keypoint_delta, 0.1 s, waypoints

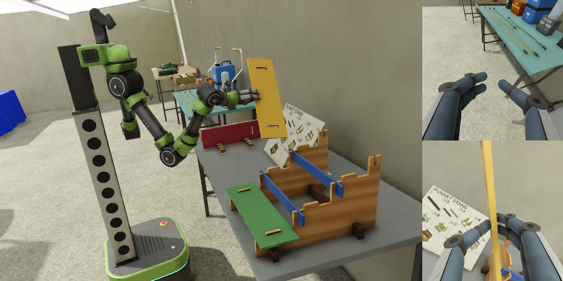R 161 287 1250, 97 8 24, 24 -59 -77, 2, tips 0 -9 144, 12 11 146, -12 10 146. L -531 420 2191, 16 57 80, 98 0 -19, 19, tips 0 18 146, 12 -18 146, -12 -17 147. Base. Camera 692, -4 35 94, 99 12 0

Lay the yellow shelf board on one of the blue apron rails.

R486543388506462485498460498t500525485i500475486m500476487 L500500501495501500504501498t500500500i500500500m500500500 B500500500
